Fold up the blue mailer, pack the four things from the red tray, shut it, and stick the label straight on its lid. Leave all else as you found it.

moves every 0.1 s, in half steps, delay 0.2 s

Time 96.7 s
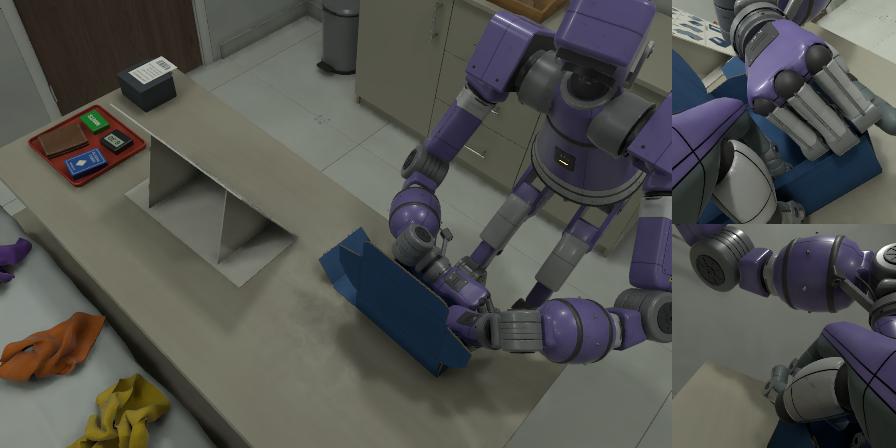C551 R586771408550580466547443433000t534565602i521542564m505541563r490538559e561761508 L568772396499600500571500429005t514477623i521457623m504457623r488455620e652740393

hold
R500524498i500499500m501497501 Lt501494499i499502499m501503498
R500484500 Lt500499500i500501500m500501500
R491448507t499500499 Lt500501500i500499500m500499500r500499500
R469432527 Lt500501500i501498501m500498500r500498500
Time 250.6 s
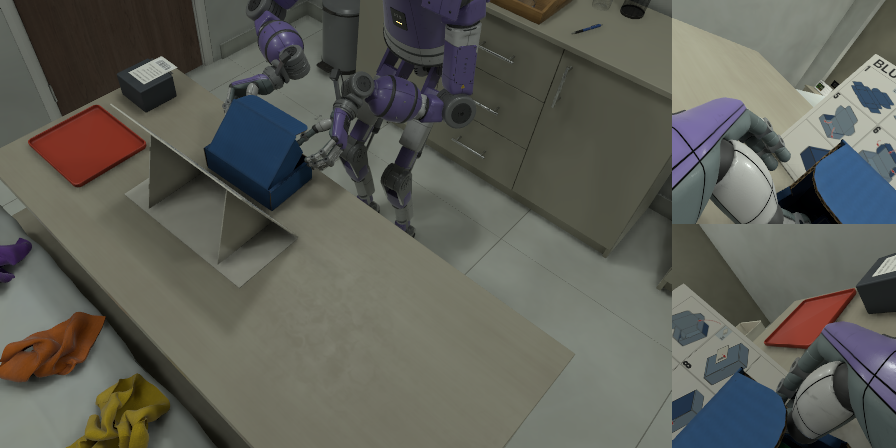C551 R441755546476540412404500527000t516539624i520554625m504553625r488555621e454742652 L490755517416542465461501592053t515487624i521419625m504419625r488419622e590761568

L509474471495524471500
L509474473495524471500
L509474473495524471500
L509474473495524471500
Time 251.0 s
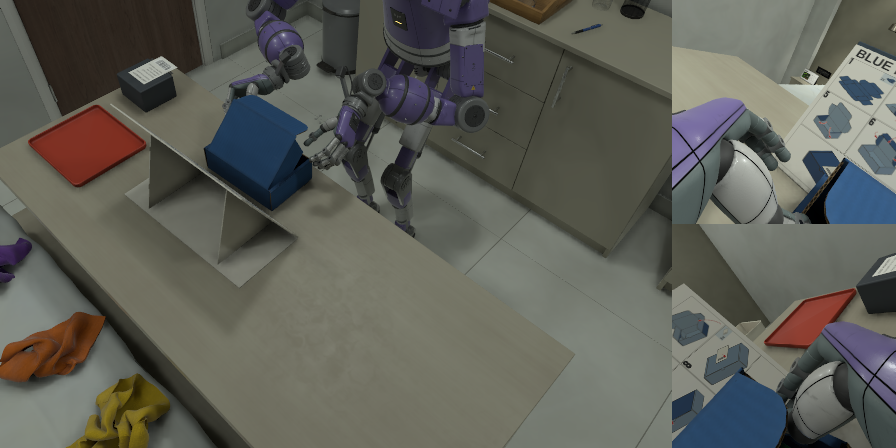C551 R441755546476540412404500527000t515538624i520554625m504553625r488555621e454742652 L493750512422558477478510597052t515487624i521419625m504419625r488419622e594755554

L507476475495524471500
L505474476497524472500e507448438
L502474480497524472500
L500474484495524469500
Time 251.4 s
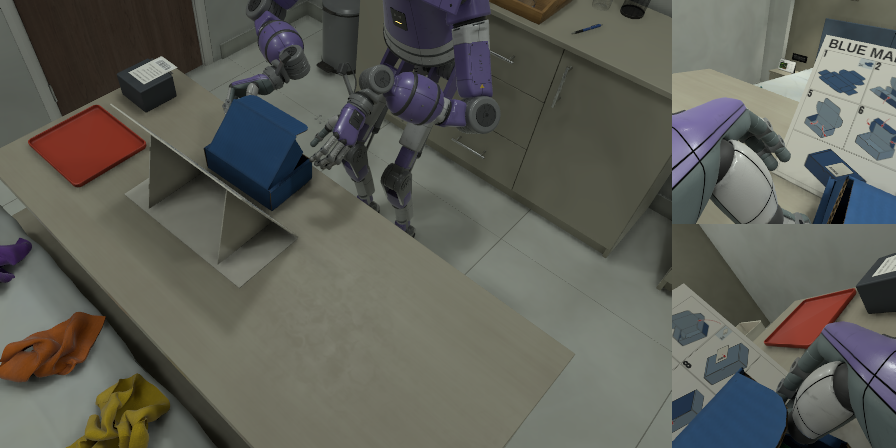C551 R441755546476540412404500527000t515538624i520554625m504553625r488555621e454742652 L494746507432573488498515599052t515487624i521419625m504419625r488419622e596745542

L495476491497524470500
L488474499497524472500
L481472508497526472500
L476474515499524472500
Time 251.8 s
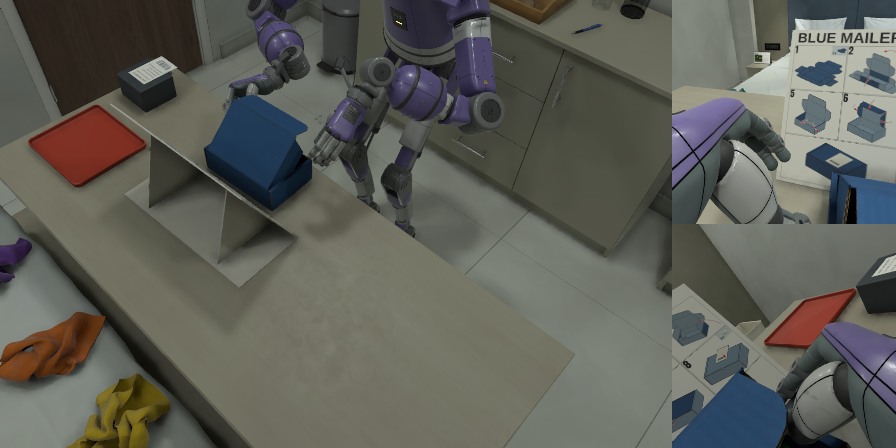C551 R441755546476540412404500527000t515538624i520554625m504553625r488555621e454742652 L494740505450587497522516596052t515487624i521419625m504419625r488419622e593736532

L471474523499524470500
L467474526499524470500
L467472526499524472500
L467474526499524472500
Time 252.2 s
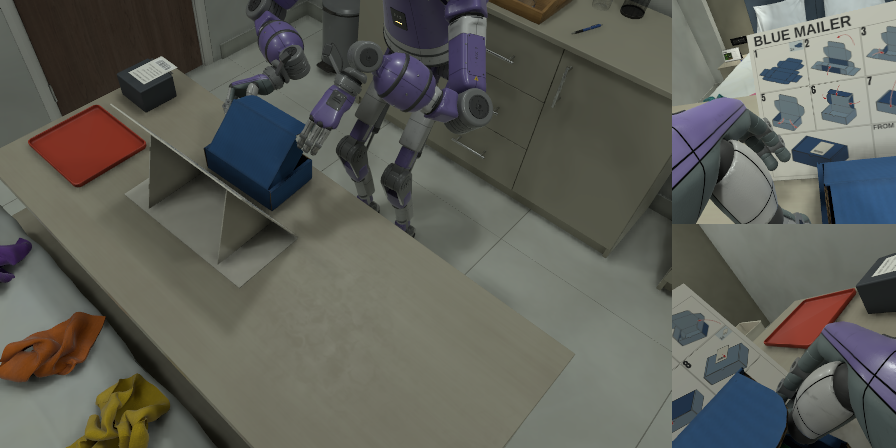C551 R441755546476540412404500527000t515538624i520554625m504553625r488555621e454742652 L489735510468595503539510591052t515487624i521419625m504419625r488419622e580729526

L467474526499524472500
R504504496 L462476530497524472500
Rm501500500 L460478534497524472500
L451492541495520477500
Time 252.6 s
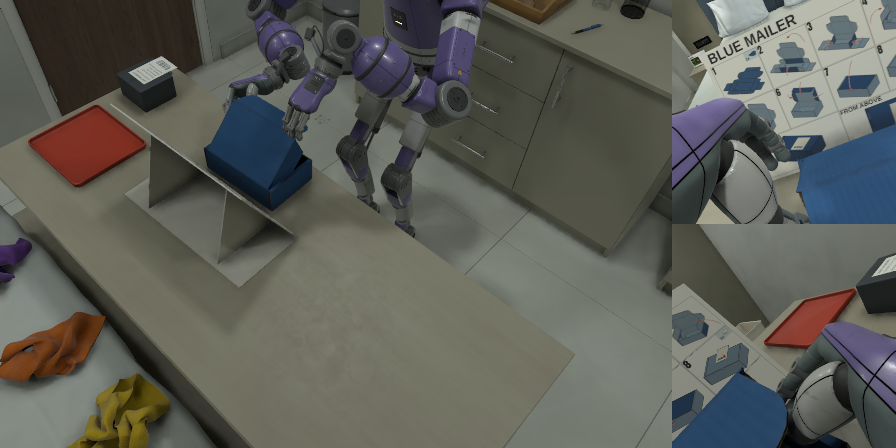C551 R441755546476540412404500527000t515538624i520554625m504553625r488555621e454742652 L481730517493600506558499581052t515487624i521419625m504419625r488419622e566721524

L436516549491514489500e436486517
L443526544490508497500
L469516523
L493504505
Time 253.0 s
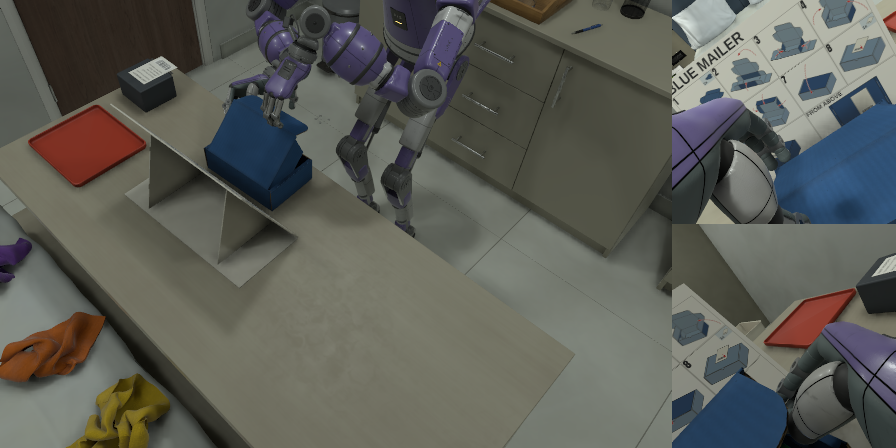C551 R441755546476540412404500527001t515538624i520554625m505554625r488555621e454742652 L470732526502600501565498576052t515487624i521419625m504419625r488419622e552717526

hold
R504504496
hold
L500504500
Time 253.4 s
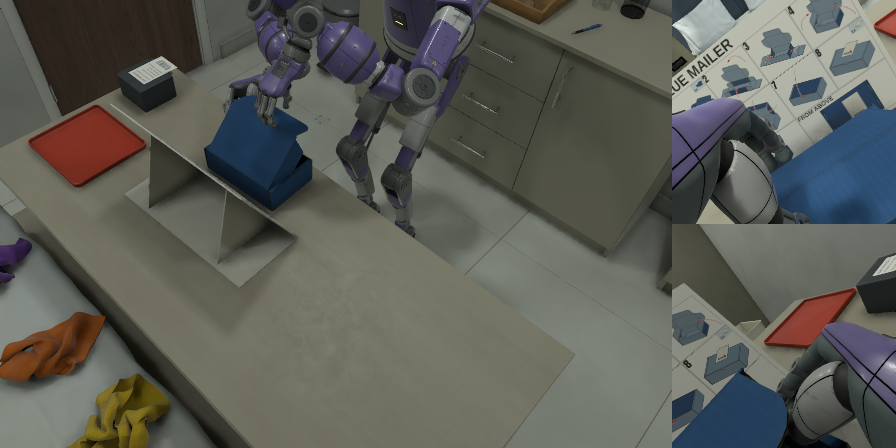C551 R441755546476540412404500527001t515538624i520554625m505554625r488555621e454742652 L470732526501600501565499576052t515487624i521419625m504419625r488419622e551717527

L502526500502498498500
L502546500504496496500
L500542500509496495500
L496526498509498493500
L496512498507500495500
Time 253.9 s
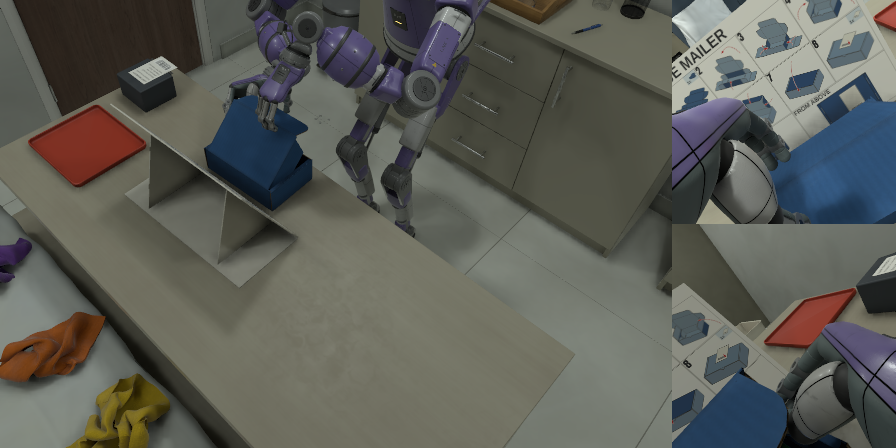C551 R441755546476540412404500527001t515538624i520554625m505554625r488555621e454742652 L471738526503600503564496577052t515487624i521419625m504419625r488419622e552721528

L498504498502500498500
L500500500
Rt500510497i501488495m499500500
Rt500508498i501491497
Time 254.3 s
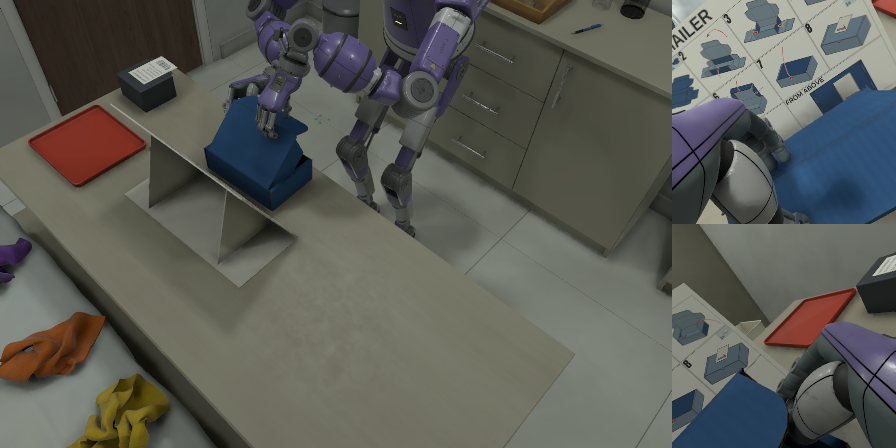C551 R441755546476540412404500527001t515538624i520554625m505554625r488555621e454742652 L470741526506600507563491577053t515487624i521419625m504419625r488419622e551721528

Rt500503499i500497499m500499500
Rt499500500i499500500m501500500r500501500
Rt499499500i499501500m501502500r500502500
Rt499498500i499501500m500503500r500503500
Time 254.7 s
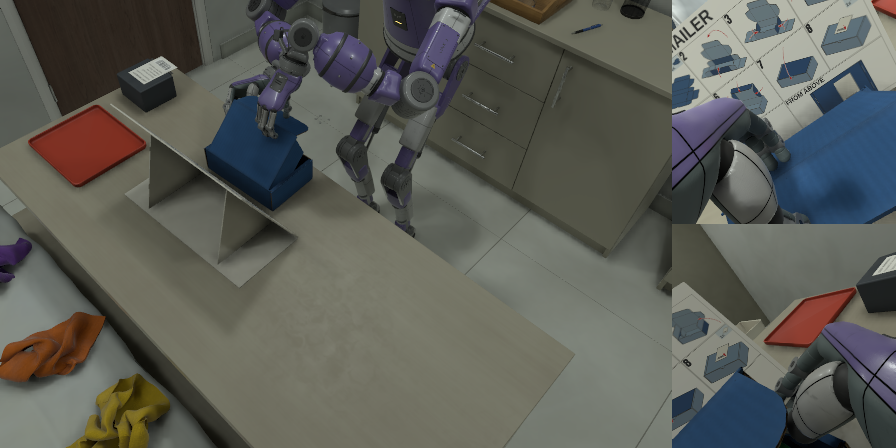C551 R441755546476541412403500526003t516537624i521556626m504554625r488555621e454742652 L470741526506600507563491577053t515487624i521419625m504419625r488419622e551721529

Rt499497500i499502500m500503500r500503500
Rt500494500i499506499m500507500r500506500 Lt500499500
Rt500489500i500513498m500511500r500510500
Ri500514498m500511500r500510500
Ri501507500
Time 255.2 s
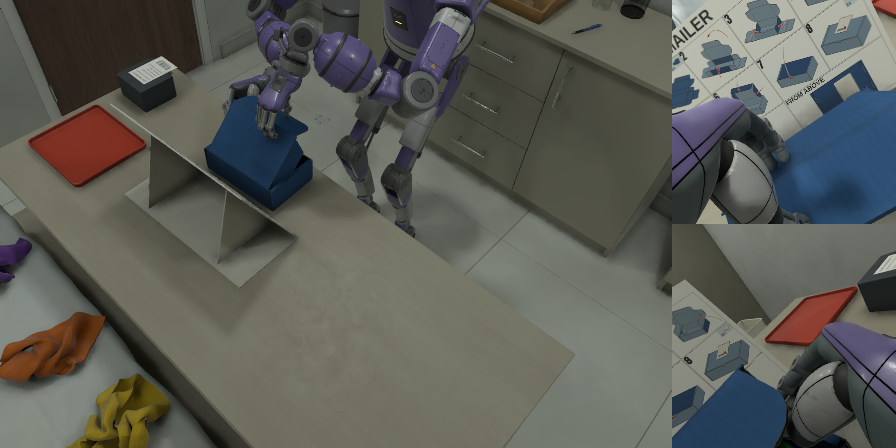C551 R442755546477541412403500525013t515533624i520560626m505560625r488561621e454742652 L470741526506600507563491577052t515487624i521419625m504419625r488419622e551721528

Ri501501501 Lt500499501
Rt500499500
R502500502
R510502517r500501501 Lt501499500
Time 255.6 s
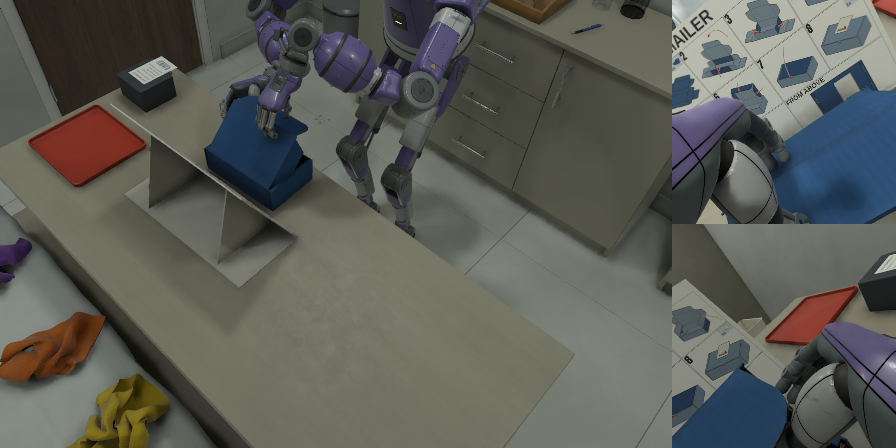C551 R442755546477541412403500525030t515525624i521570625m505569625r488569621e454742651 L470741526506600507563491577052t515487625i521419625m504419625r488419622e551721528

R519504532
R515502544
R505500545500498500500 Lt500500499
R473500525502484500500e488482557
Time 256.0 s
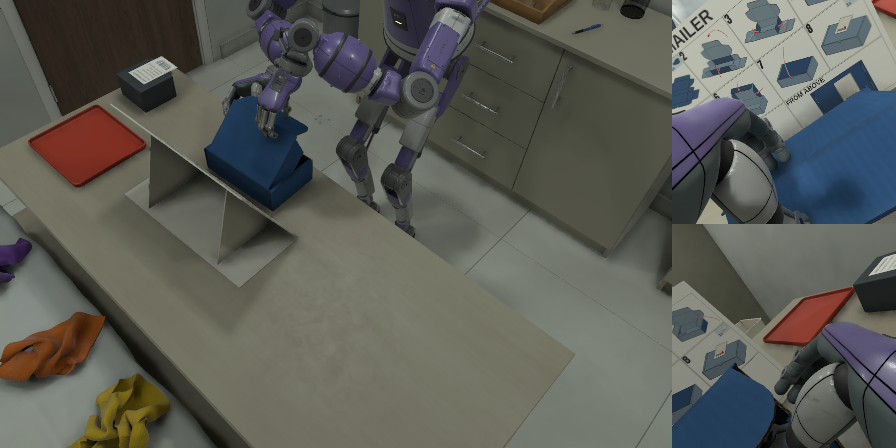C551 R444756550477541412403500525030t515525624i521570625m505569625r488570622e455743657 L470741526506600507563491577052t515486625i521419625m504419625r488419622e551721528

R443504504504472500500e471460557
R429508486504468498500
R429510468504472498500 L500502500498500502500
R446518444 L504510500487500509500
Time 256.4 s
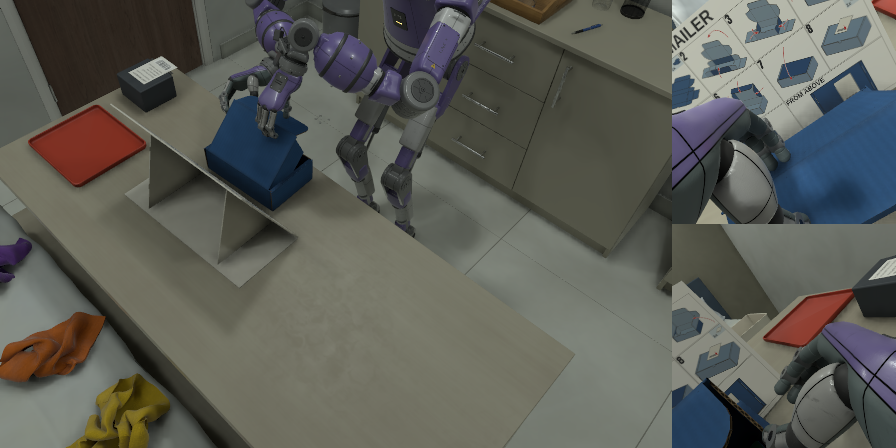C551 R436757553492543410400500509030t515525624i521570625m505569625r488570622e449736667 L470741526505600507563491577052t515486624i521419625m504419625r488419622e551721529

R466526430502494500500e501510440 L506520503478500520500
R486530448e505514452 L506528503473500525500
R496526479e506512481 L504528504471500523500t500500501
R500516498e504508496 L500530502473500521500
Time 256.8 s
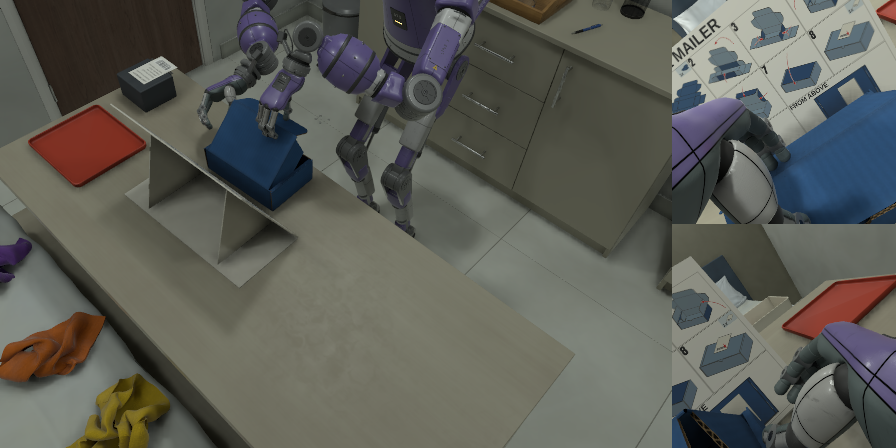C551 R428761542499544410400500502030t515525624i521570625m505569625r488570622e449736659 L470743526496600495563506577052t515486624i521419625m504419625r488419622e557725529

R500510500e502504498 L498534500476500519500t499500501
Rt495499500e502502498 L495534493482500514500
Rt494499500 L493528489491500509500
L495526491491500509500t500498500
